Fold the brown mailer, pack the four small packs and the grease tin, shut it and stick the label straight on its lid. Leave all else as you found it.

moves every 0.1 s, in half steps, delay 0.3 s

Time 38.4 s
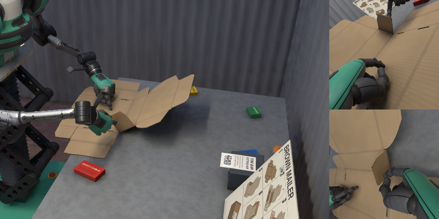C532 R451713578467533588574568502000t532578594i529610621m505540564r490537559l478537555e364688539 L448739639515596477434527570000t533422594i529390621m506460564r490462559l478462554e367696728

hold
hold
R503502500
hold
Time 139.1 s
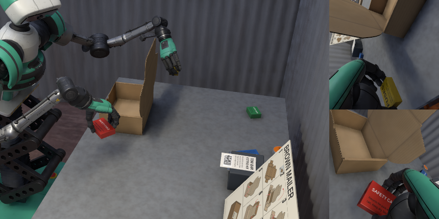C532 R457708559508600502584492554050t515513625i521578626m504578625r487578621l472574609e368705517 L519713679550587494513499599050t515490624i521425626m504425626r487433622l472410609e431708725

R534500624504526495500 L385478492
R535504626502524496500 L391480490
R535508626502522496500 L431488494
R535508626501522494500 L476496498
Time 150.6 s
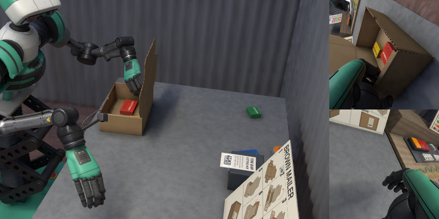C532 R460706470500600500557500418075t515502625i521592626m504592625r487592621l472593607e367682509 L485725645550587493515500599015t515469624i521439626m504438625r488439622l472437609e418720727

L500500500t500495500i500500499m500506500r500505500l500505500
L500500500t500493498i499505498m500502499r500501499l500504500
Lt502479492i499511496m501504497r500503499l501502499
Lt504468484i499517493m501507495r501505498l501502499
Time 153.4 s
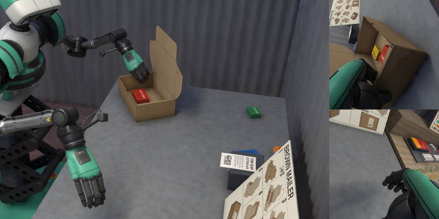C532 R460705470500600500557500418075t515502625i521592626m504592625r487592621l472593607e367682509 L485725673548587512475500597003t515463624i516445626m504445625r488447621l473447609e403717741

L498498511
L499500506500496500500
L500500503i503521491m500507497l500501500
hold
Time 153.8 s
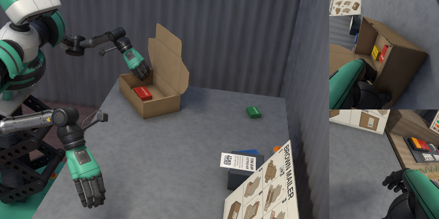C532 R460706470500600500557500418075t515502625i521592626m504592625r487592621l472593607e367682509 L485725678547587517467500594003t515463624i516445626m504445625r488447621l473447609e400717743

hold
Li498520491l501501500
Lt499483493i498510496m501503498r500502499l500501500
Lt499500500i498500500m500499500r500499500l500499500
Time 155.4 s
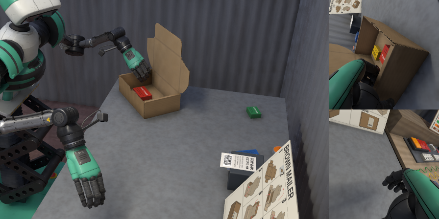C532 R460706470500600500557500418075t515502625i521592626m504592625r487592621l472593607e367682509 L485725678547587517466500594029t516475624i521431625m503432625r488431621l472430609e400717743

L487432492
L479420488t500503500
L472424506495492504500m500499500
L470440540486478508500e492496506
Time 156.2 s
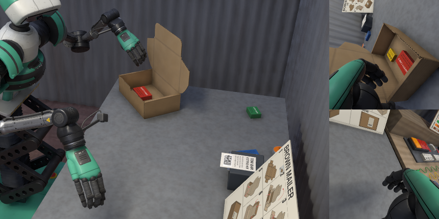C532 R460706470500600500557500418075t515502625i521592626m504592625r487592621l472593607e367682509 L478704682542589516456505590040t515481624i521425625m504426625r488425621l472423609e405712744

L479486583477464517500
L490492540490482510500
L498498511
hold
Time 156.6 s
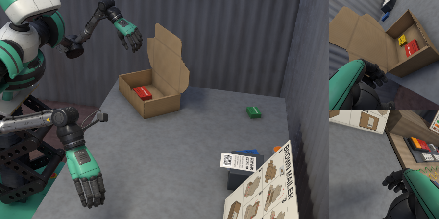C532 R460706470500600500557500418075t515502625i521592626m504592625r487592621l472593607e367682509 L471699704525597505429514569040t515481625i521425625m504426625r488425621l472423609e397718743

hold
hold
hold
L500502503
hold
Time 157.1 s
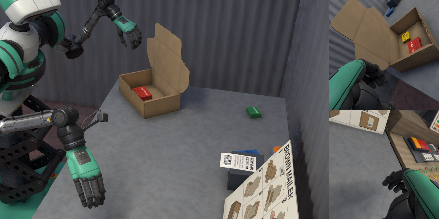C532 R460706470500600500557500418075t515502625i521592626m504592625r487592621l472593607e367682509 L470699706522598504425514565040t515481625i521425625m504426625r488425621l472423609e396719743

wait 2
B500499502
B501498509
B503496518
B505493527
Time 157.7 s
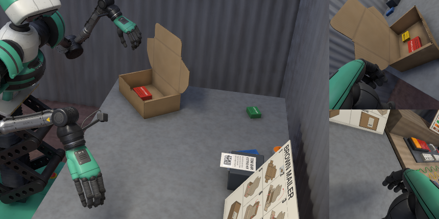C532 R460706470500600500557500418075t515502625i521592626m504592625r487592621l472593607e367682509 L470699707521598504425514565040t515481625i521425625m504426625r488425621l472423609e395719743

B507491535
B508489544
B509487552
B511485560
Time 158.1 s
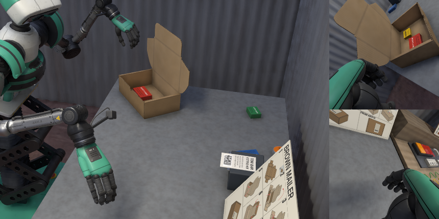C532 R467705473500600500560500420075t515502625i521592626m504592625r487592621l472593607e374682508 L468699710521598505423514562040t515481625i521425625m504426625r488425621l472423609e391719743

B512484566
B513483570
B514482574
B515481578
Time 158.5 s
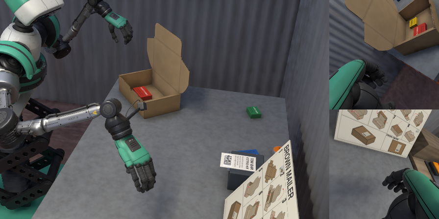C532 R492705486500600500571500429075t515502625i521592626m504592625r487592621l472593607e397682508 L460699721520598508415514551040t515481625i521425625m504426625r488425621l472423609e378719742

B515480580
B515480581
B515481581
B515481579
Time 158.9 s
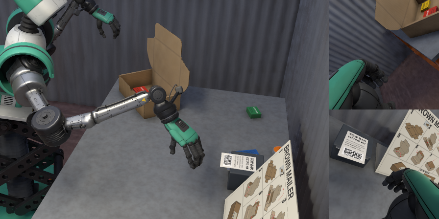C532 R531706517500600500586500449075t515502625i521592626m504592625r487592621l472593607e430682513 L442699736518598513405514528040t515481625i521425625m504426625r488425621l472423609e359719738

B514481576
B513482573
B512484568
B512485562
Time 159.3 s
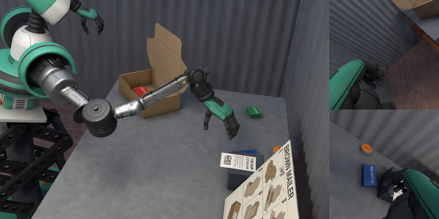C532 R561706556500600500596500471075t515502625i521592626m504592625r487592621l472593607e464682528 L421699747514598517401514504040t515481625i521425625m504426625r488425621l472423609e340719728

B510486555
B509488548
B507490540
B505492531
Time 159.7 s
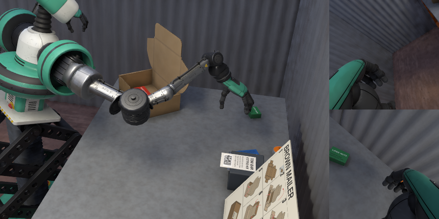C532 R578706594500600500600500492075t515502625i521592626m504592625r487592621l472593607e488682546 L401699752510598519402514484040t515481625i521425625m504426625r488425621l472423609e326719717

B504494522
B503497513
hold
hold
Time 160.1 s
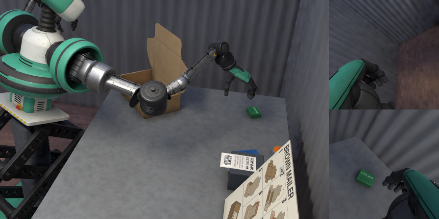C532 R584706618500600500600500504075t515502625i521592626m504592625r487592621l472593607e501682560 L389699753508598520405514471040t515481625i521425625m504426625r488425621l472423609e319719708

hold
hold
hold
hold
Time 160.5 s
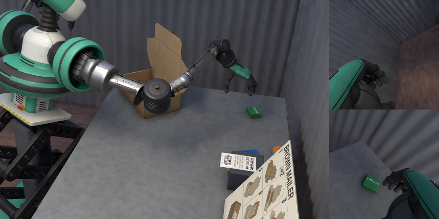C532 R585706623500600500600500507075t515502625i521592626m504592625r487592621l472593607e504682563 L387699753507598521406514469040t515481625i521425625m504426625r488425621l472423609e318719707

hold
R532518506500496500500m500498500r500498500l500498501
R565536514500492500500t500503500i500497500m500497500r500497500
R577546520500492500500
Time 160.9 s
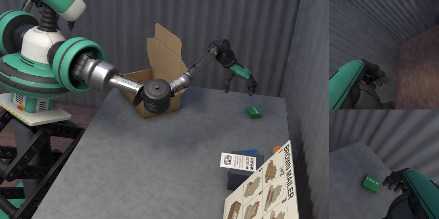C532 R585706623500600500600500507075t515502625i521592626m504592625r487592621l472593607e504682562 L387699753507598521406514469040t515481625i521425625m504426625r488425621l472423609e318719707

R576544519500492497500
R562546514500492497500t500504500m500498500
R547552510500494497500t500501500m500499500
R526560506t500504500i500499500m500499500
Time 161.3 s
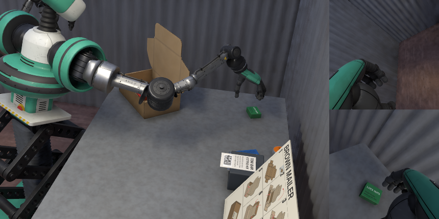C532 R598713626499600500599501512071t515504625i521590626m504589625r487590621l472592608e507686573 L387699753507598521406514469040t515481625i521425625m504426625r488425621l472423609e318719707

R510564503t500499500m500501500
R502556499
R499542498
R500522500
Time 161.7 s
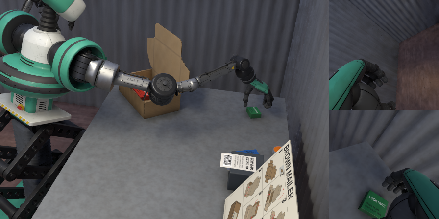C532 R607725628500600500599500515067t515507625i521589626m504588625r487589621l472592608e508687585 L387699753507598521406514469040t515481625i521425625m504426625r488425621l472423609e318719707

R500506500
hold
Rt500501500m500497500r500497500l500496501
Rt500504500i500497500m500495500r500495500l500494501
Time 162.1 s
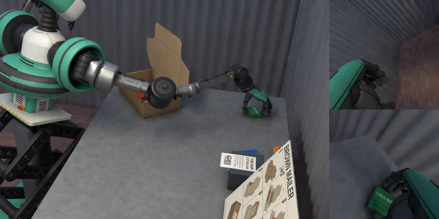C532 R607732628500600500599500515068t515505625i521589626m504589625r487589621l472592608e508691585 L387699753507598521406514469040t515481625i521425625m504426625r488425621l472423609e318719707

R500500500m500495500r500495500l500494500
Ri500497500m500495500r500495500l500496500
Rt500503500i500497500m500495500r500495500l500496500
Rt500503500i500497500m500495500r500495500l500495500
Rt500504500i500497500m500495500r500495500
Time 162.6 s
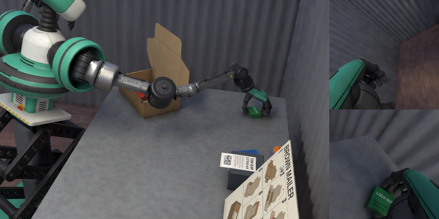C532 R607732628500600500599500515063t515508625i521586626m504585625r487585621l472585609e508691585 L387699753507598521406514469040t515481625i521425625m504426625r488425621l472423609e318719707

Rt500504500i500496500m500495500r500495500l500496500
Rt500504500i500496500m500495500r500495500l500495500
Rt500504500i500496500m500495500r500495500l500495500
Rt500504500i500495500m500495500r500495500l500495500
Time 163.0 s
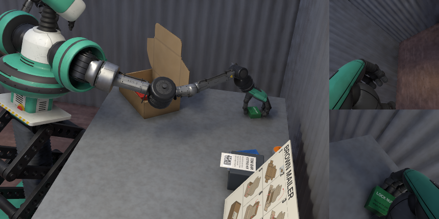C532 R607732628500600500599500515055t515511625i521583626m504579625r487579622l472580609e508691585 L387699753507598521406514469040t515481625i521425625m504426625r488425621l472423609e318719707

Rt500505500i500494500m500495500r500495500l500495500
Rt500500499i500494500m500501500r500495500l500495500
Ri500494500m500501500r501500500l500495500
Ri500493500l500495500
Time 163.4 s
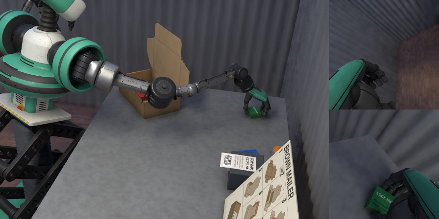C532 R607732628500600500599500515046t515515625i521578626m504573625r487573622l472574609e508691585 L387699753507598521406514469040t515481625i521425625m504426625r488425621l472423609e318719707

Ri500498499m500499499r500499500l500498500
Rt500509500i500496499m500497500r500499500
Rt501517498i500494498m500496499r500498500l500501500
Rt501521497i500491498m500496499r500497499
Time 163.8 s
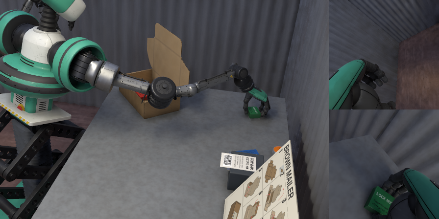C532 R607732628500600500599500515044t515514624i521572626m504573626r488572622l472568609e508691585 L387699753507598521406514469040t515481625i521425625m504426625r488425621l472423609e318719707

Rt501519497i500490498
Ri500488498m500494499l500499500
hold
hold
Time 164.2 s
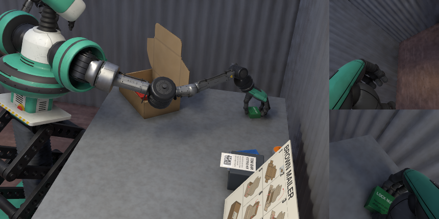C532 R607732628500600500599500515041t516516624i521572626m504572625r488571622l472568609e508691585 L387699753507598521406514469040t515481625i521425625m504426625r488425621l472423609e318719707

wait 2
R493472500
R483444500501496502500
R462430486508478501500
R444428471517460503500e480478398
R434426461522450503500
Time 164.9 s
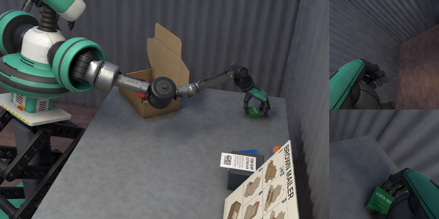C532 R607732628500600500599500515040t516516624i521571626m504571626r487571621l472567609e508690584 L387699753507598521406514469040t515481625i521425625m504426625r488425621l472423609e318719707

R432424461525446504500
R431424464525444504500
R431424464525444504500
R431424464524444502500
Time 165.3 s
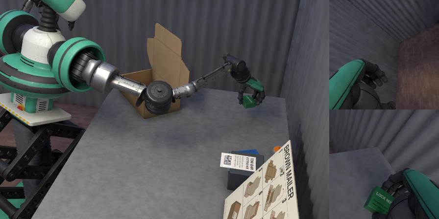C532 R597718624498600508594499535040t516516624i521571626m504571626r487571621l472567609e504686565 L387699753507598521406514469040t515481625i521425625m504426625r488425621l472423609e318719707

R432424465524444502500
R431422466525444504500
R432426468524446502500
R434442474519458496500
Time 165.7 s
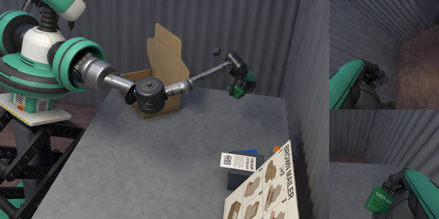C532 R580701616488597523568491572040t516516624i521571626m504571626r487571621l472567609e497672550 L387699753507598521406514469040t515481625i521425625m504426625r488425621l472423609e318719707

R436458477514474492500
R436466477512482489500
R423464477514482485500
R406458473518480477500
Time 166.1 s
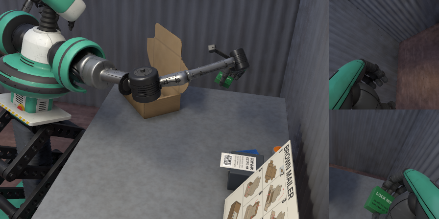C532 R565686610478592531537479590040t516516624i521571626m504571626r487571621l472567609e492660545 L387699753507598521406513469040t515481625i521425625m504426625r488425621l472423609e318719707

R390464479517476473500e410502437
R384484503512468469500e430544445
R386502527505458466500e453566460
R390510539501454464500e474572474
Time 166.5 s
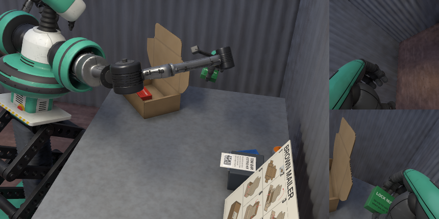C532 R548679605484591538521466592040t516516624i521571626m504571626r487571621l472567609e477649534 L387699753507598521406513469040t515481625i521425625m504426625r488425621l472423609e318719707

R398524550493458470500e488552487
R412550562480468483500
R424574573467474492500
R428582578463478497500
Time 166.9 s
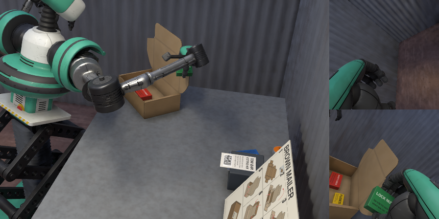C532 R524678609496591541485459590040t516516624i521571626m504571626r487571621l472567609e465661525 L387699753507598521406513469040t515481625i521425625m504426625r488425621l472423609e318719707

R430582576465480496500
R427580573466480495500
R439564559472484496500
R468530531486492498500
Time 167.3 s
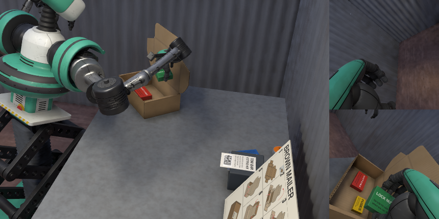C532 R506693623498598520463481591040t516516624i521571626m504571626r487571621l472567609e470661527 L387699753507598521406514469040t515481625i521425625m504426625r488425621l472423609e318719707

hold
hold
R502498499t500519497m501495498r501498500
R498514497
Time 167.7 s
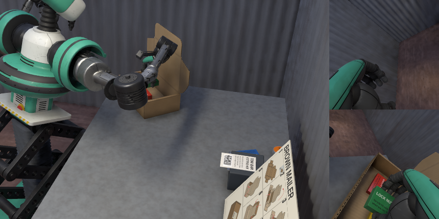C532 R494706634500600500453500588040t516516624i521571626m504571626r487571621l472567609e483662535 L387699753507598521406513469040t515481625i521425625m504426625r488425621l472423609e318719707

R490542490
R488562487
R492570493
R498572497
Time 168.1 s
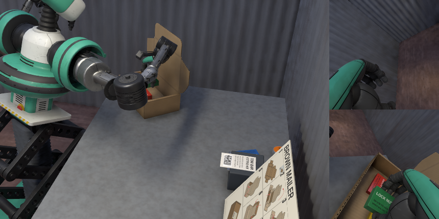C532 R494706634500600500453500588040t516516624i521571626m504571625r488571622l472567609e483662535 L387699753507598521406514469040t515481625i521425625m504426625r488425621l472423609e318719707

R500572500
R500562500
R500542500
R500522500
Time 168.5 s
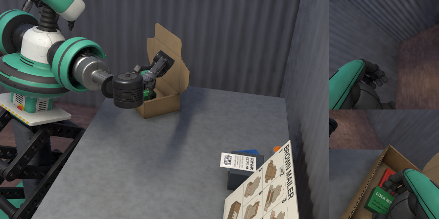C532 R492722632500600500452500588040t516516624i522571626m505571625r488571622l472567609e481661534 L387699753507598521406514469040t515481625i521425625m504426625r488425621l472423609e318719707

R500508500
R499502498499500498500t500511499i499494499m500497499r500499500
Rt500501500i500499500m500499500r500499500
R500498500t500499500i500501500m500501500r500501500l500501500
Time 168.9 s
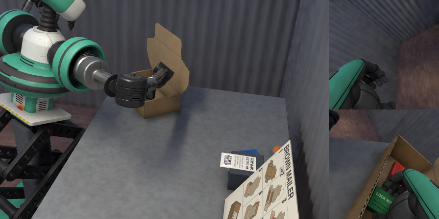C532 R492732632499600501452499588040t516516624i522571626m505571625r488571622l472567609e483662536 L387699753507598521406514469040t515481625i521425625m504426625r488425621l472423609e318719707

Rt500499500i500502500m500502500r500502500l500502500
Rt500499500i500502500m500503500r500503500l500503500
Rt500498500i500503500m500503500r500503500l500504500
Rt500494500i500509500m500508500r500509500l500511500
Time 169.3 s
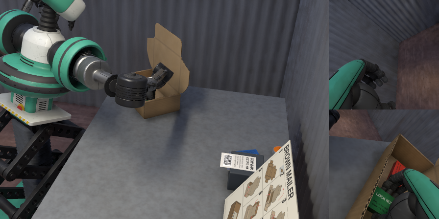C532 R492732632500600500452500588043t516514625i521572626m505572625r488571622l472567609e483662536 L387699753507598521406514469040t515481625i521425625m504426625r488425621l472423609e318719707

Rt500496500l501511500
Rt499499500l501509500
Rt499502500i500501499l500506500
hold
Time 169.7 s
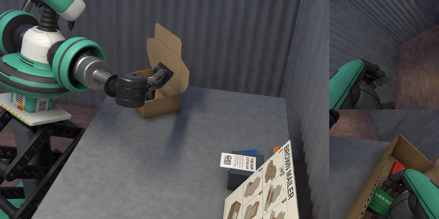C532 R492732632500600500452500588047t516513625i521575626m505575625r488574622l472571609e483662536 L387699753507598521406514469040t515481625i521425625m504426625r488425621l472423609e318719707

Rt500502500r499500500
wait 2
R500472500
R500444500
R500426500
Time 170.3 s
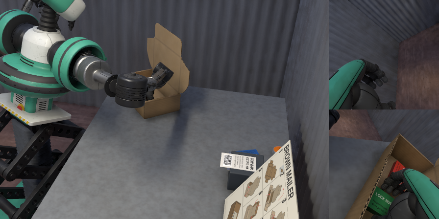C532 R492732632500600500452500588054t515512625i521581625m505581625r487582622l472584610e483662536 L387699753507598521406514469040t515481625i521425625m504426625r488425621l472423609e318719707

R497418500
R499410498e492506493
R504414492500504503500t500497500i500503500m499503500r500503500l500503500
R528440457495524504500t500492500i500508500m499509500r500509500l501505500
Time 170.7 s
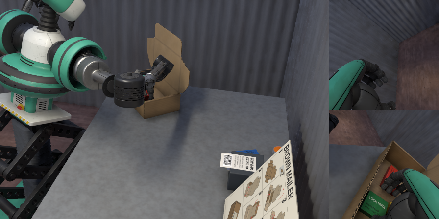C532 R493722632501600500452500588054t515512625i521581625m505581625r487582622l472584610e481660534 L387699753507598521406514469040t515481625i521425625m504426625r488425621l472423609e318719707

R553470417492544506500t500486500i500514500m500514500r500514500l501509498
R563484397489554508500t500483500i500517500m500517500r500517499l500511496
R566486394488556507500t500483498i500517499m500517500r500517499l499513494
R569488398489554505500l499511495
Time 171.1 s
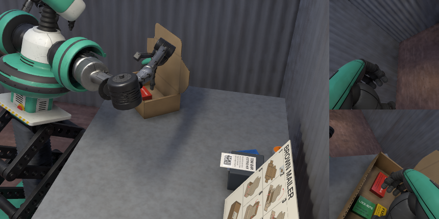C532 R495705628500600498459501591060t515510625i521584625m504584625r487585622l472587610e477660531 L387699753507598521406514469040t515481625i521425625m504426625r488425621l472423609e318719707

R572490402491554504500l499509495
R583496410496552501500
R593502417501550494500
R600506420504550492500
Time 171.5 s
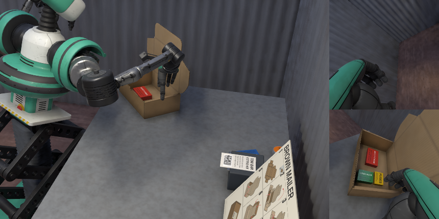C532 R509702606493599493499507600096t515490624i522605624m504605626r487605621l473599605e460654524 L387699753507598521406514469040t515481625i521425625m504426625r488425621l472423609e318719707

R600506424504550492500
R602508433502552493500
R605512443501552494500
R606516445498554497500
